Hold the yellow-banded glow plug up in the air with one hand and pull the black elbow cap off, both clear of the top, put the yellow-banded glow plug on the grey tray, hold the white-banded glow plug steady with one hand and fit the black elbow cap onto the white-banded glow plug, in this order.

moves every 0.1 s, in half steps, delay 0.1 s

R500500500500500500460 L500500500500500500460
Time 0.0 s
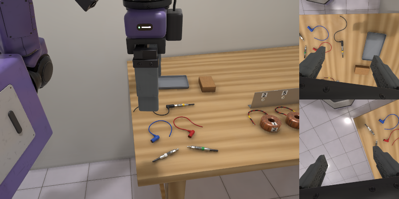C535 R505549328500600500508500600094e457507260 L503557422500600500508500600094e442497364

R500500500502502498460 L502504498500506500460
R500500502503504496460 L507508497500516500460
R499502504505506493482 L511516496500528500473
R499502506508510491500 L517522497500538500500
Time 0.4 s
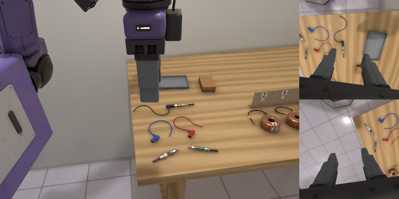C535 R505550328501600501509499600049e457507259 L503557422500600500511500599052e442497364

R499504506510512490500 L519526498500544500500
R499504506512512490500 L521528496500548500500
R501504506513512488500 L522528494500550500500
R501504506513512488500 L522528494500550500500e512500513
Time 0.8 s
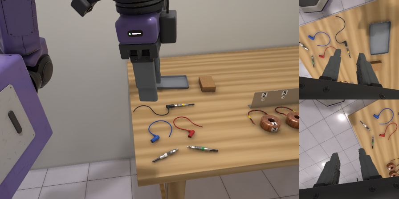C535 R505550329507600507515492599040e457507255 L507562421500600500538500592034e443496367

R501504506512512490500 L522528494500550500500e512502511
R499504506514512491500 L522528494500548498500
R499502506514512491500 L522530494500548498500
R499502506514512491500 L521528496500548500500
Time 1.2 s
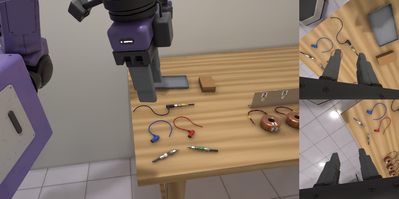C535 R505551330514598513522484596040e456507251 L511567420500600500564500577034e445497369

R499502506512512490500 L521530496500548500500
R498502508514510491500 L521528496500548500500
R500504508514510491500 L521530496500548498500
R499504506514510491500 L521528496500548498500e513502517
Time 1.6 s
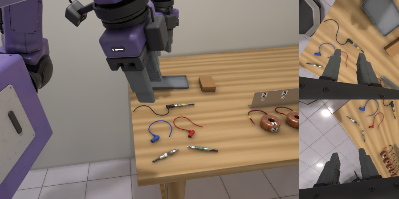C535 R505551331521596520527475593040e456508246 L514572420499600500583501556034e447497373

R499504504514512493500 L519528496500548500500
R499502506514512493500 L522530494500548500500
R501502506514512493500 L520530494500550500500
R500502508514512491500 L519530496500548498500
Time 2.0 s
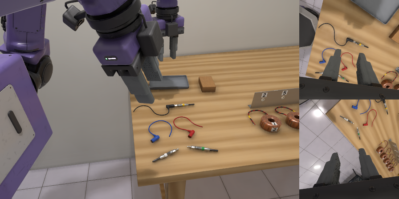C535 R505552332527593526532466588040e455509242 L518577419499600500596501530034e449497377

R499502506514510491500 L519530496500548498500
R497500505516510491500 L519530496500548500500
R499502506516510493500 L519530496500548500500e518508520
R499502506516510493500 L519530496500550500500
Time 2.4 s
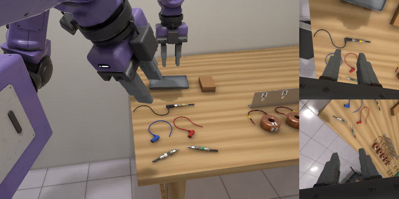C535 R505552333533589531535458584040e454509239 L521582418500600500600500504034e451498381

R501504506516510493500 L519530496500548498500
R499502506516510493500 L519530496500548500500
R499502506516510493500 L517530495500548500500
R499502506515510495500 L517530497500548500500
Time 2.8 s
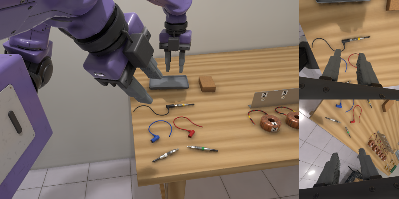C535 R505553334539584537538448577040e454510235 L524587417500600500597500475034e454499385

R501502506516510493500 L519532498500548498500
R499502506516510493500e488498487 L519532496500548498500e516510520
R497502505516510493500 L517532495500548500500e518512520
R497500505518510493500 L515530495500550500500e516512520
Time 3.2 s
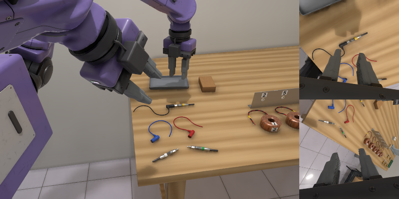C535 R505553336546578543540439568040e453511233 L528593417500600500584500446034e457501390

R497500505517508495500 L515532497500550500500e516512524
R499500506517508495500 L517532497500548498500
R501502506517508495500 L515532497500548498500
R499502506518508493500 L515532497500548500500
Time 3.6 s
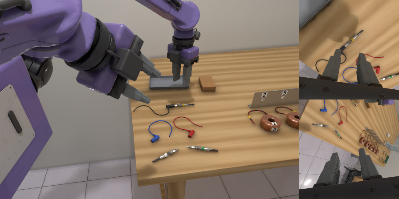C535 R504553337550573547542432561040e451511231 L530598416500600500567500426034e460503393

R499502506518508493500 L513534496500548500500
R497500505518508493500 L513534496500548500500
R499502506517508495500 L511536498498548500500
R499500506517508495500 L509534498498548500500e509518538
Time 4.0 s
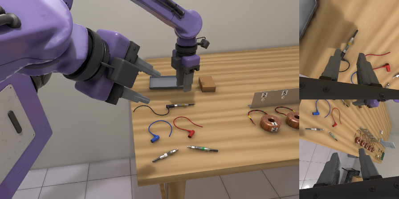C535 R504554338555565552542424550040e450511229 L533605415499600500540501408034e463506398

R499502506515506497500 L506530499498544500500e503518547
R497500505515506497500 L502526498500538498500e498518551
L502516500500526498500e496512540
L500508498e498506522
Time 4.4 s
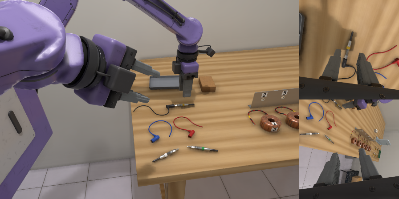C535 R504554339559558556542419541040e449511228 L534610415500600500515500401034e464509405

L500502498500506500500
hold
hold
hold
L494510501e498504512
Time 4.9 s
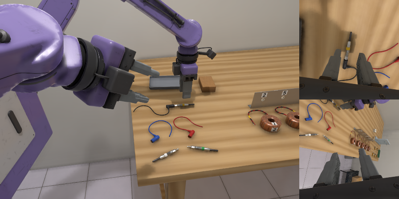C535 R504554339559558556542418540040e449511227 L534611415500600500511500401034e464510408

L490524500e497510524
L484544501e499518535
L482554500e503522535
L482556500e505524536
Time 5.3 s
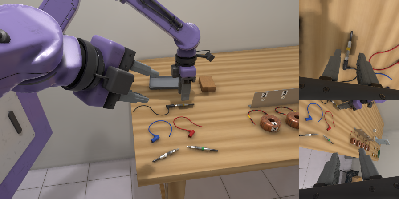C535 R504554339559558556542418540040e449511227 L533614415500600500511500401034e464511411

L486548499e505524534
L492536498500502500500e505520524
L496524499
hold
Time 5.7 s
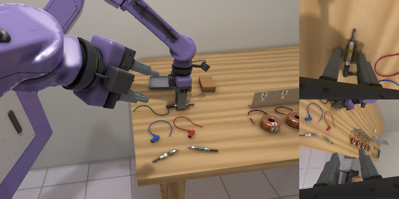C535 R504554339559558556542418540040e449511227 L530623415500600500511500401034e465515417

L500506500
hold
hold
hold
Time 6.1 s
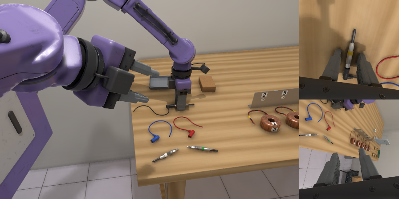C535 R504554339559558556542418540040e449511227 L530624415500600500510500400034e465516417

L500500500500500500466
hold
hold
hold
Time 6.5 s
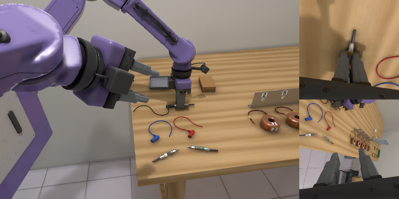C535 R504554339559558556542418540040e449511227 L530624415500600500510500400009e465516417

hold
R502502502 L500492498
R501506504 L500480498500498500500
R503510507 L499462496498490502500
R503512507 L497448495497480504500
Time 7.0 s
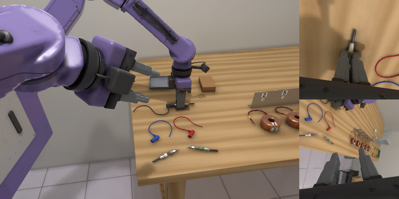C535 R504554339559558556542418540040e449511228 L530623415500600500510500401009e465516417

R502512509 L496436489495470507500
R502512509 L495430485494462509500
R504512509 L492426478494456511500
R504512509 L491426476495454513500
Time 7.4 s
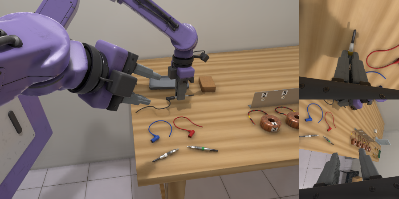C535 R504557341559558556542418540040e450511229 L529612413497600496528498404009e461512415

R506512509 L489426473495454513500
R507512507 L490426469495456515500
R507512507 L490426467495456513500
R507512507 L489426465497456516500
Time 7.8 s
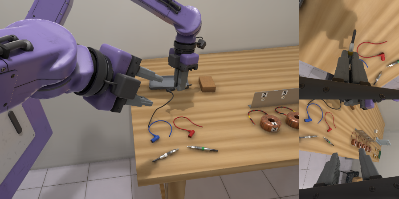C535 R506559342559558556542418540040e452511231 L528599408491599492553498415009e458507411

R507512507 L489430465497454516500
R507512507 L489436463497454516500
R507512507 L489444461499454516500
R508512510 L489450461499456516500
